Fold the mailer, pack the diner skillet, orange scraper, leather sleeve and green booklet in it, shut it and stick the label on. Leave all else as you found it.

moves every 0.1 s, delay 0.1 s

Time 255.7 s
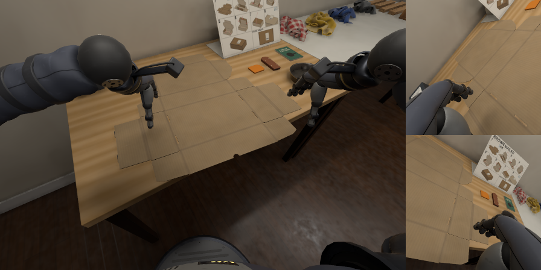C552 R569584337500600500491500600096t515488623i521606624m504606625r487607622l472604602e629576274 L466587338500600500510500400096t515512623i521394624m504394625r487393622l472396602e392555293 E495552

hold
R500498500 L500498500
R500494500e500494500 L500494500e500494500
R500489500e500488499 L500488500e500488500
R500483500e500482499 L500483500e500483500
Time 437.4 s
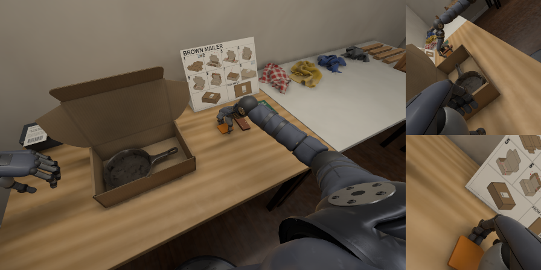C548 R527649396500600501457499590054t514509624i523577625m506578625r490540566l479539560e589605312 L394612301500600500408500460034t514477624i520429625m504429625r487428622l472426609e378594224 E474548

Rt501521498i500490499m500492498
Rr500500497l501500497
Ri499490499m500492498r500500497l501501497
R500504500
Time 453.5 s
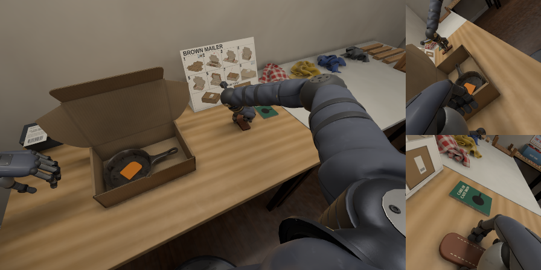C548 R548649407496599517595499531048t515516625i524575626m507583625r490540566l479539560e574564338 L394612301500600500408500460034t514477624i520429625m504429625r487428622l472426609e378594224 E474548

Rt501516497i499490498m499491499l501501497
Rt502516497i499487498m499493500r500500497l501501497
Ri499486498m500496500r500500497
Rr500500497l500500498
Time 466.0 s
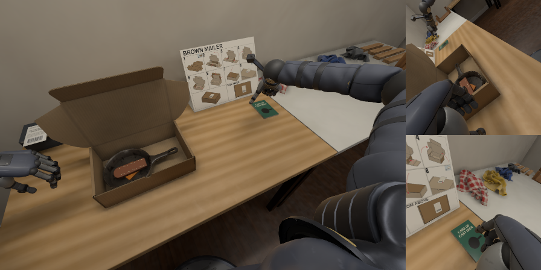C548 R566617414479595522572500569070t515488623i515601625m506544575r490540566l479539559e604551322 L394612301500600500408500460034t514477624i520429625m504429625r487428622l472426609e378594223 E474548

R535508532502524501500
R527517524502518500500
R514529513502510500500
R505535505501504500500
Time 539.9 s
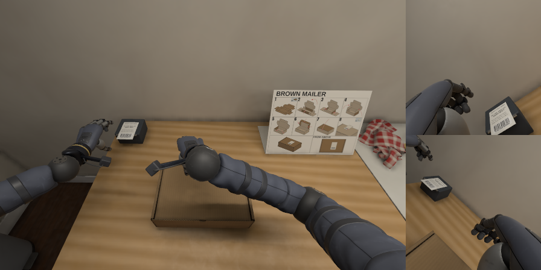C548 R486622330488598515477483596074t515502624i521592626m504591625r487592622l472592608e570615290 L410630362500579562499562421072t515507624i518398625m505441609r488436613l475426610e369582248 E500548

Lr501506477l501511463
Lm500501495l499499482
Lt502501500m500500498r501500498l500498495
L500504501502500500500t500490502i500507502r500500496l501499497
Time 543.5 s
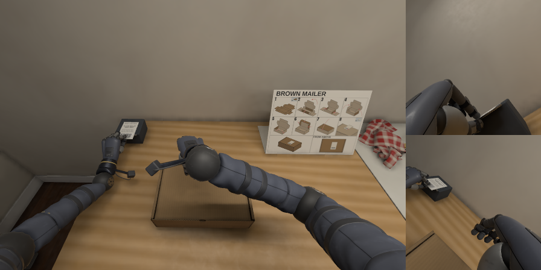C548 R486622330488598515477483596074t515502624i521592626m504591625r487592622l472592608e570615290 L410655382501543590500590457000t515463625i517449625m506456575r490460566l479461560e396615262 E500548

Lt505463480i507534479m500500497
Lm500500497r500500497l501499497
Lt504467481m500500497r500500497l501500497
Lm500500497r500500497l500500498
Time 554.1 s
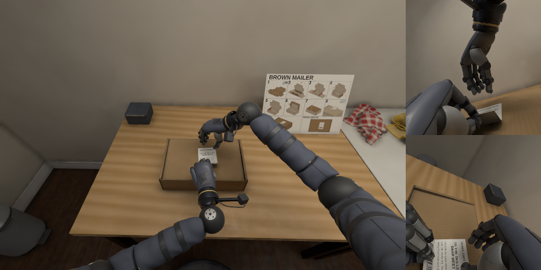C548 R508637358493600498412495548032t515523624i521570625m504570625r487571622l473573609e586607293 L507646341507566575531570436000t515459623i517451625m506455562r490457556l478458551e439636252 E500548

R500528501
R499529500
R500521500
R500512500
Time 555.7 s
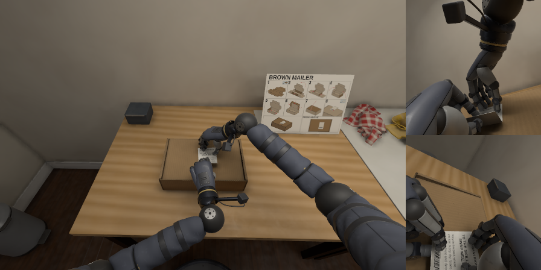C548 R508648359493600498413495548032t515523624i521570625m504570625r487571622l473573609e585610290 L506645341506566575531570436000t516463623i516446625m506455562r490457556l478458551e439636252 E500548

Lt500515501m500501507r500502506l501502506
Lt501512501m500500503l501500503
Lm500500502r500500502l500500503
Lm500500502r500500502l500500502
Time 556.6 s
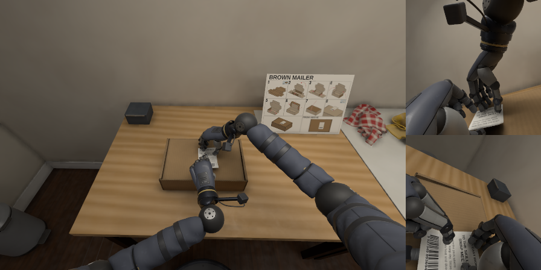C548 R508648358493600498413495548033t515522624i521570625m504570625r487571622l473573609e585610290 L506645341506566575531570436017t514478624i515435625m507457571r490460565l478460559e439636252 E500548

L501495486t503499500m499500502l500501501
L501494480t502499500
L501494478t501498499
R501504500t496503500 L500495480t499496499
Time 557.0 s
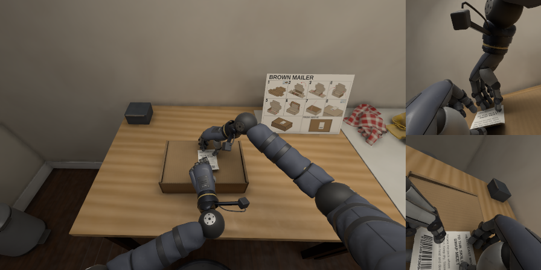C548 R508648358493600498413495548032t518523625i521570625m504570625r487571622l473573609e585610290 L506644336506566575531570436016t517477625i515435625m506457573r490460566l479461560e438636248 E500548

L499498490t499495499
Lt499496500
Rt496501500 Lt499498500
hold
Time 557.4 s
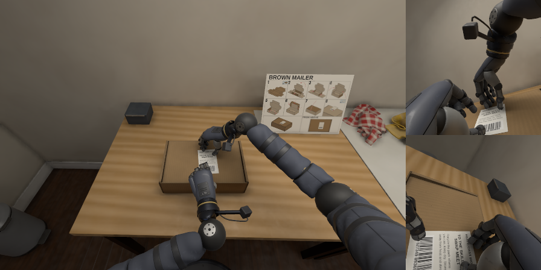C548 R508648358493600498413495548031t517524625i521570625m504570625r487571622l473573609e585610291 L506642331506566575531570436012t516472624i515435625m506457574r490460566l479461560e437637245 E500548

hold
Rt495501499
L500501502
L500502503
Rt496500500
hold
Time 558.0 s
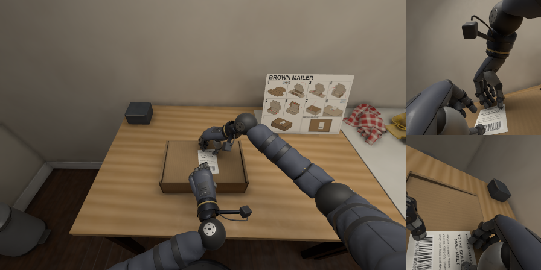C548 R508648358493600498413495548031t515525624i521570625m504570625r487571622l473573609e585610290 L506642331507566575531570436011t515472624i515435625m506457574r490460566l479461560e437637246 E500548

Rt497499500
Rt497499500
R501503501 L494493497t500509500i500491500
R501501501 L483480491t500518500i500482500e483499496
R500501498t497498500 L468476490t500522500i500478500e469496494
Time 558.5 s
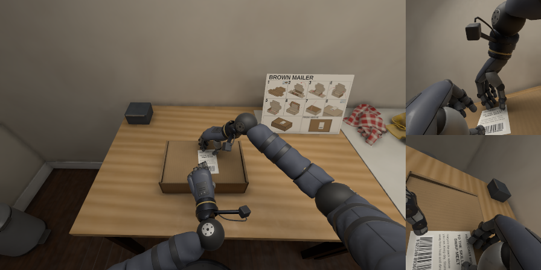C548 R508648358493600498413495548031t514525624i521570625m504570625r487571622l473573609e585610290 L504640330507566575531570436018t515476624i515430625m506457574r490460566l479461560e436637245 E500548

R500500493 L454480495e457491492
R500500489 L444485500e448486492
R500501486t501498501 L440487501e443480492
R500501485t503500500 L439488501i500499500e442474491
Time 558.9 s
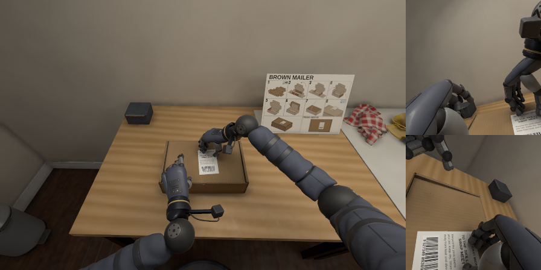C548 R508648355493600498413495548032t512523624i521570625m504570625r487571622l473573609e587611289 L483632328507566575531570435046t515495624i515412625m506457574r490460566l479461560e418633242 E500548

R500501485t503500500 L439488501e442467490
R500502489t503500500 L439488502e443460490
R500503495t502500500 L439488502e444452490
L453491501e459459493
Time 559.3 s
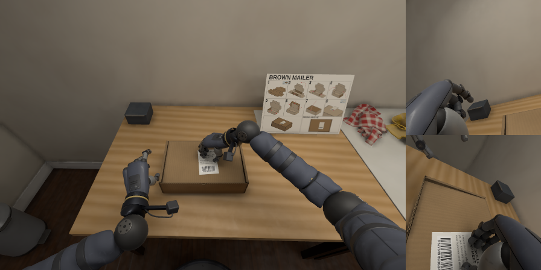C548 R508648350493600498413494548031t514524624i521570625m504570625r487571622l473573609e589612285 L456626328507566575531570436047t515496624i515411625m506457574r490460566l479461560e393618238 E500548

Rt502499501 L478496501
Rt503499501
hold
hold
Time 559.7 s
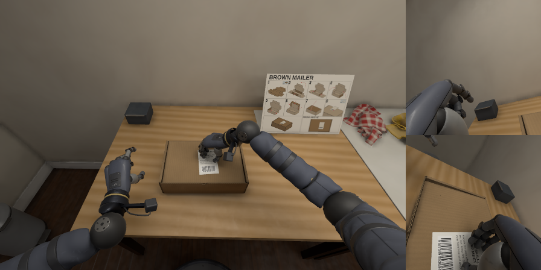C548 R508648350493600498413495548031t514524624i521570625m504570625r487571622l473573609e589612285 L447624329507566575531570436047t515496624i515411625m506457574r490460566l479461560e381607236 E500548

R499501499
R499501497
R500500493t502498500
R501501489t502498500
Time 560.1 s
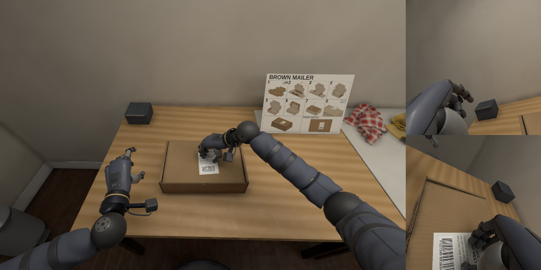C548 R508648349493600498412495548031t516524625i521570625m504570625r487571622l473573609e590612285 L448625329507566575531570436047t515496624i515411625m506457574r490460566l479461560e382608236 E500548

R500501487t501498500
R500501486
R500501485t500499500
R500501489
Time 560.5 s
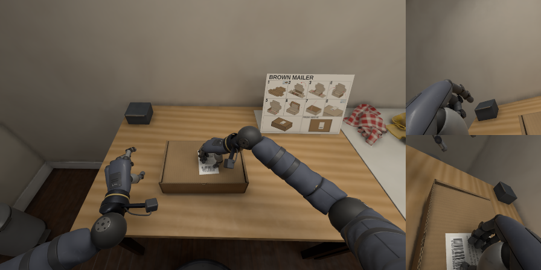C548 R508648343493600498413495548033t516523624i521570625m504570625r487571622l473573609e592614282 L447625329507566575531570436047t515496624i515411625m506457574r490460566l479461560e382608236 E500548

R500503495
R500503499t499500500
hold
hold
hold
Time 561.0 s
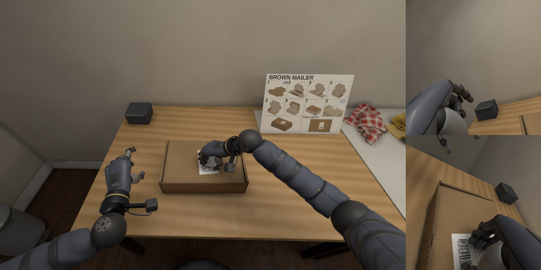C548 R508648341493600498413495548032t515523624i521570625m504570625r487571622l473573609e593614281 L447625329507566575531570436047t515496624i515411625m506457574r490460566l479461560e382608236 E500548

R500496501
R500485501
R500475501
R500472500t500501500
R515476497499506501500
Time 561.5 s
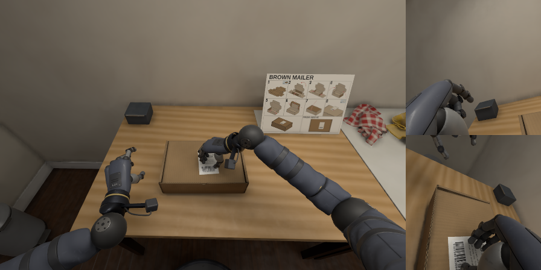C548 R508642341493600498413494548033t515523624i521570625m504570625r487571622l473573609e593613282 L447625329507566575531570436047t515496624i515411625m506457574r490460566l479461560e382608235 E500548

R540484493498517502500
R559490490497525503500
R565491488496528503500
R564491488496528503500
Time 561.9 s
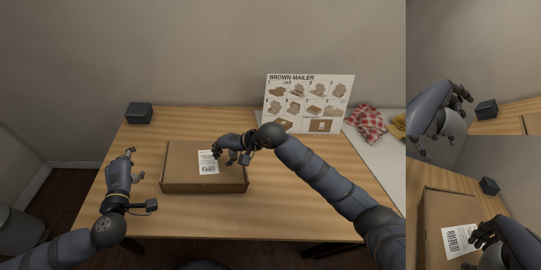C548 R523635338489599498426494567032t515523624i521570625m504570625r487571622l473573609e605610274 L448625329507566575531570436047t515496624i515411625m506457574r490460566l479461560e382608235 E500548

R563491489496528503500
R562491489496528502500e535479457
R563491489496527502500e531474458
R564491489496527503500
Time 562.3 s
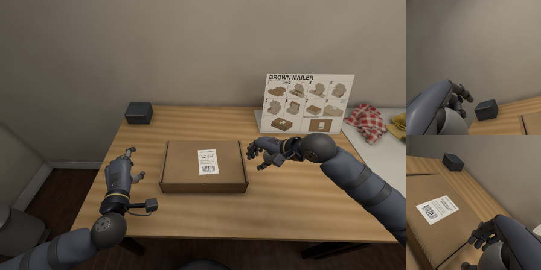C548 R551630333484599498461495592032t515523624i521570625m504570625r487571622l473573609e623602255 L448625329507566575531570436047t515496624i515411625m506457574r490460566l479461560e382608236 E500548

R564492489496528503500
R548494491497522502500
R522497496
R505499500
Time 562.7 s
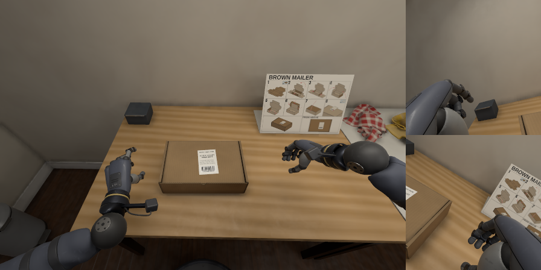C548 R576627329479598500498499600032t515523624i521570625m504570625r487571622l473573609e634587239 L447625329507566575531570436047t515496624i515411625m506457574r490460566l479461560e382608236 E500548

hold
hold
hold
hold
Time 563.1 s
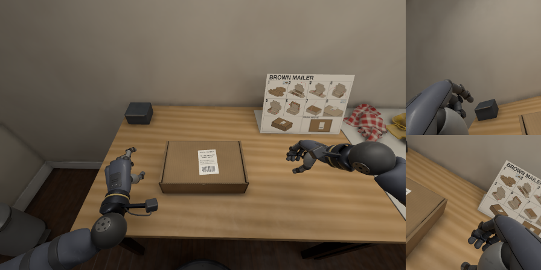C548 R578627329479598500500500600032t515523624i521570625m504570625r487571622l473573609e635586238 L447625329507566575531570436047t515496624i515411625m506457574r490460566l479461560e382608235 E500548

L500499499
L499500499
L499500499
R500500499
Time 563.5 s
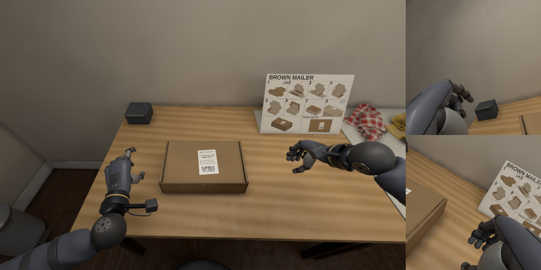C548 R578627329479598500500500600032t515523624i521570625m504570625r487571622l473573609e635586238 L447625328507566575531570436047t515496624i515411625m506457574r490460566l479461560e382608235 E500548

hold
Rt500496500i500504500m500504500r500504500l500504500 Lt500504500i500496500
Rt500487500i500513500m500513500r500512500l500513500 Lt500510500i500490500
Rt500480500i500520500m500517500r500518500l500517500
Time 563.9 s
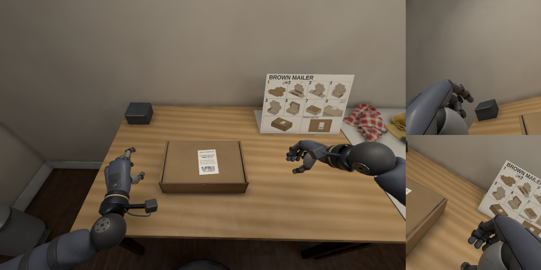C548 R578627329479598500500500600033t515523624i521571625m504571625r487572622l473573609e635586238 L447625328507566575531570436048t515496624i515410625m506457574r490460566l479461560e382607235 E500548

Rt500475500i500521500m500521501r501520501l500519497
Ri500515500m500518500r500518500l500512496
Ri500509500l500509496
Rr500505499
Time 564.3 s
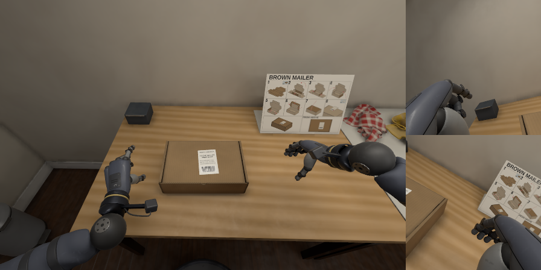C548 R578627329479598500500500600083t515497625i521595626m504594626r488595623l473595607e635586238 L447625328507566575531570436062t515506624i515401625m506457574r490460566l479461560e382607235 E500548

hold
hold
hold
hold
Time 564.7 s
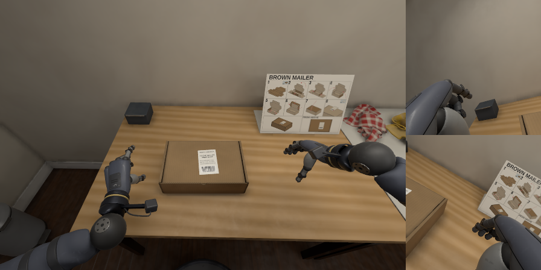C548 R578627329479598500500500600090t515494624i521599626m504599626r488600622l472600605e635586238 L447625328507566575531570436062t515506624i515401625m506457574r490460566l479461560e382607235 E500548

hold
hold
hold
hold
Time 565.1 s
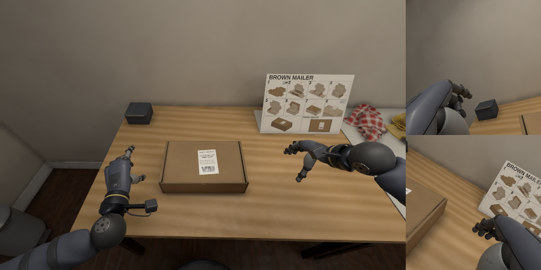C548 R578627329479598500500500600090t515494624i521599626m504599626r488600622l472600605e635586238 L447625328507566575531570436062t515506624i515401625m506457574r490460566l479461560e382607235 E500548

hold
hold
hold
hold
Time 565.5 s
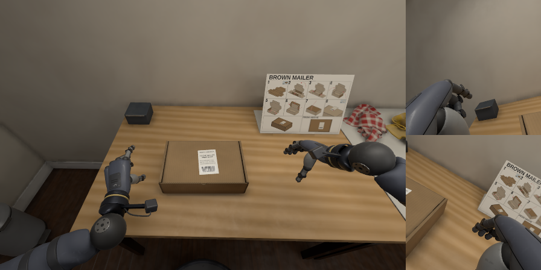C548 R578627329479598500500500600090t515494624i521599626m504599626r488600622l472600605e635586238 L447625328507566575531570436062t515506624i515401625m506457574r490460566l479461560e382607235 E500548

done
